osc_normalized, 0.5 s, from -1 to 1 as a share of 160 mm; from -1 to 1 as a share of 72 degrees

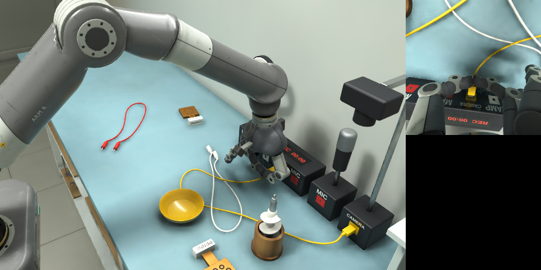R 727 66 40, 10 -1 -99, -29 95 -4, 0, tips 0 -12 158, 30 114 165, 0 10 161, -30 113 166. Base. Camera 317 -575 689, 28 77 -57, 94 -34 0

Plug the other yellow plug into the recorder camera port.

[0.027, 0.007, -0.020, 0.000, -0.001, 0.002, 1.00, 0.000, 0.000, 0.000, 0.000, 0.000, 0.000, 0.000, 0.000, 0.000, 0.000, 0.000, 0.000, 0.000, 0.000, 0.000]
